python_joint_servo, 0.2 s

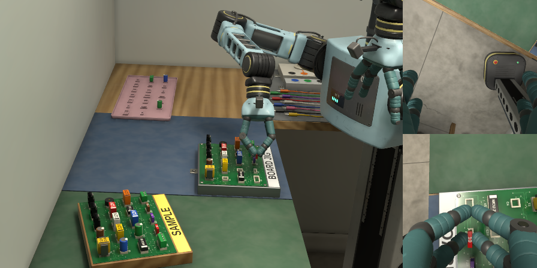R joints 107 31 -98 114 -86 56 -66, 430 42 98, 21 45 -87, 88 -48 -4, 0, tips 19 -5 130, 19 8 130, -19 9 132, -19 -9 132. L joints 169 47 -146 73 -51 115 -81, 402 404 354, 0 0 -100, 0 -100 0, 112, tips 19 66 131, 19 -66 131, -19 -66 131, -19 66 131. Torso joints 632. Base. Camera 1200 1217 755, -42 -81 -40, -90 44 5
right.servo_j([1.865, 0.548, -1.708, 1.996, -1.503, 0.985, -1.152])
right.gripper.move(0.000)
right.move_thumb(0.019, -0.005, 0.130)
right.move_index(0.019, 0.008, 0.130)
right.move_middle(-0.019, 0.009, 0.132)
right.move_ring(-0.019, -0.009, 0.132)
left.servo_j([2.946, 0.813, -2.554, 1.268, -0.884, 2.007, -1.407])
left.gripper.move(0.112)
left.move_thumb(0.019, 0.066, 0.131)
left.move_index(0.019, -0.066, 0.131)
left.move_middle(-0.019, -0.066, 0.131)
left.move_ring(-0.019, 0.066, 0.131)
torso.move(0.632)
base.move(0.000, 0.000, 0.000)

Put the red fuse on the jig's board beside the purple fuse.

right.servo_j([1.831, 0.552, -1.732, 2.005, -1.543, 0.953, -1.184])
right.move_thumb(0.019, -0.002, 0.129)
right.move_index(0.019, 0.005, 0.129)
right.move_middle(-0.019, 0.003, 0.129)
right.move_ring(-0.019, -0.003, 0.130)
